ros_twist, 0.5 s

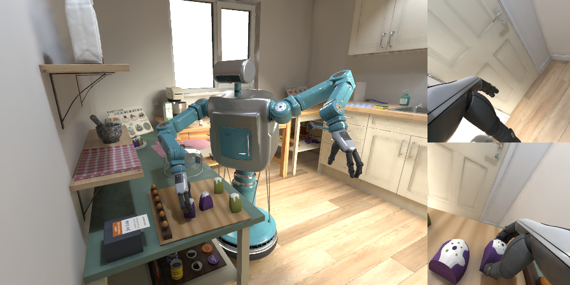R 633 23 51, -12 21 -97, 87 49 0, 44, tips 15 15 124, 24 74 125, 6 74 125. L 349 530 210, 0 0 -100, -73 -68 0, 96, tips 15 12 123, 21 -106 124, 4 -106 125. Base. Camera 1237 510 556, -82 -49 -30, -51 86 -2

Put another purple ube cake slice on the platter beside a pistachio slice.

right_twist: {linear: {x: -0.005, y: -0.010, z: 0.069}, angular: {x: 0.00, y: 0.00, z: -0.03}}
right_gripper: {position: 0.027}
right_thumb: {thumb_x: 0.000, thumb_y: 0.003, thumb_z: 0.000}
right_index: {index_x: 0.000, index_y: 0.000, index_z: 0.000}
right_middle: {middle_x: 0.000, middle_y: 0.000, middle_z: 0.000}
left_twist: {linear: {x: 0.000, y: 0.000, z: 0.000}, angular: {x: 0.00, y: 0.00, z: 0.00}}
left_gripper: {position: 0.096}
left_thumb: {thumb_x: 0.000, thumb_y: 0.000, thumb_z: 0.000}
left_index: {index_x: 0.000, index_y: 0.000, index_z: 0.000}
left_middle: {middle_x: 0.000, middle_y: 0.000, middle_z: 0.000}
cmd_vel: {linear: {x: 0.000, y: 0.000}, angular: {z: 0.000}}
